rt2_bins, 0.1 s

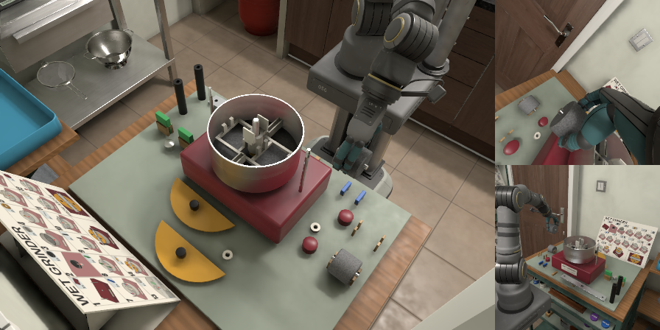R 495 200 262, 3 0 -100, 100 1 3, 51, tips 13 7 104, 17 71 106, 3 71 105. Base. Camera 949 332 828, -45 -38 -81, -65 76 0

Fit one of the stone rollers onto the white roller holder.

0 129 112 135 128 131 128 140 128 128 128 128 128 128 128 128 128 128 128 128
